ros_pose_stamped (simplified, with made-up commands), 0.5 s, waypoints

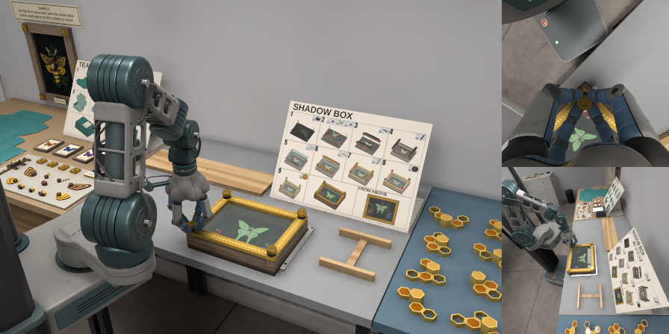R 323 -43 74, 0 0 -100, 97 26 0, 18, tips 0 -19 156, 18 0 157, 0 17 157, -18 0 157. Base. Camera -345 -940 846, 62 62 -48, 69 -72 -4
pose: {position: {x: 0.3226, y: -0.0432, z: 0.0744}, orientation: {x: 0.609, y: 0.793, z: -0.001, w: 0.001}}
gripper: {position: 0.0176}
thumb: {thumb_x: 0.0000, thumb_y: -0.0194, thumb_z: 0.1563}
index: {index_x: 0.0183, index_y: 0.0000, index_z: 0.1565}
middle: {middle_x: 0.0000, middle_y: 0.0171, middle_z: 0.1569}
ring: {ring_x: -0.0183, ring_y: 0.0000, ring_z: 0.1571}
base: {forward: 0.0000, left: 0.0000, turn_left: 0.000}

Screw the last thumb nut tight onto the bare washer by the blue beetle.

pose: {position: {x: 0.3259, y: -0.0428, z: 0.0838}, orientation: {x: 0.611, y: 0.790, z: -0.037, w: -0.011}}
gripper: {position: 0.0026}
thumb: {thumb_x: 0.0000, thumb_y: 0.0043, thumb_z: 0.1418}
index: {index_x: -0.0164, index_y: 0.0000, index_z: 0.1316}
middle: {middle_x: 0.0000, middle_y: -0.0187, middle_z: 0.1301}
ring: {ring_x: 0.0184, ring_y: 0.0000, ring_z: 0.1303}
